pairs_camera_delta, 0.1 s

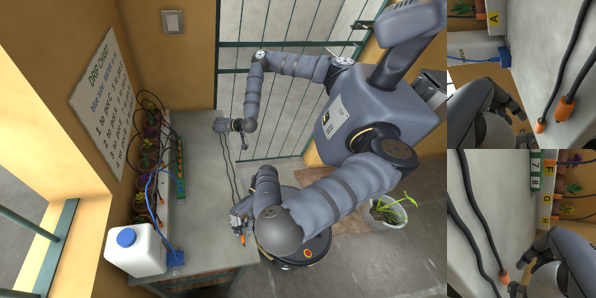R -22 -112 1050, -17 -16 97, -98 9 -16, 8, tips 15 30 124, 15 64 125, 6 43 74, -10 40 66, -22 39 60. L 68 294 699, 9 100 -1, 98 -9 15, 9, tips 15 -30 125, 15 -64 126, 6 -43 74, -10 -40 66, -22 -39 60. Base. Camera 751, 6 -66 -75

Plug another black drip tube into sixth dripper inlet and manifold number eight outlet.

R: position x=-2 y=+3 z=+13 rotation rx=+0.1 ry=-1.0 rz=-1.1 grip=+1 thumb thumb_x=+0 thumb_y=-1 thumb_z=+0 index index_x=+0 index_y=+0 index_z=+0 middle middle_x=+0 middle_y=+0 middle_z=+0 ring ring_x=+0 ring_y=+0 ring_z=+0 little little_x=+0 little_y=+0 little_z=+0 | L: position x=+0 y=+2 z=+4 rotation rx=-0.4 ry=-0.2 rz=+0.2 grip=+1 thumb thumb_x=+0 thumb_y=+0 thumb_z=+0 index index_x=+0 index_y=+0 index_z=+0 middle middle_x=+0 middle_y=-1 middle_z=+0 ring ring_x=+0 ring_y=+0 ring_z=+0 little little_x=+0 little_y=+0 little_z=+0 | base forward=+0 left=+0 turn_left=+0.0
